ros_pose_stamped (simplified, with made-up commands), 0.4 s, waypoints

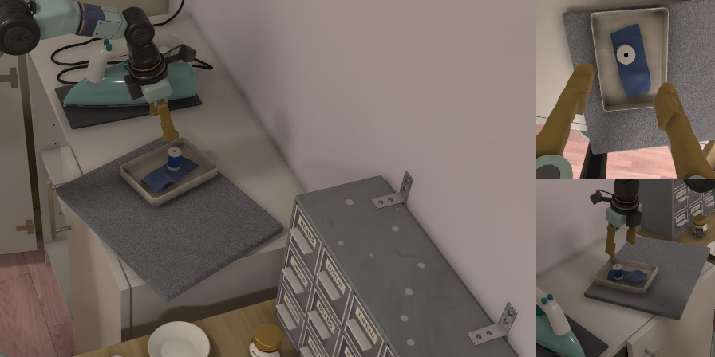R 498 -47 149, 24 -2 -97, -10 -99 0, 62. Camera -65 -1219 1233, 42 60 -68, 87 -49 11
pose: {position: {x: 0.4981, y: -0.0466, z: 0.1492}, orientation: {x: 0.991, y: -0.052, z: 0.121, w: 0.005}}
gripper: {position: 0.0617}

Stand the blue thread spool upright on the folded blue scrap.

finished: true
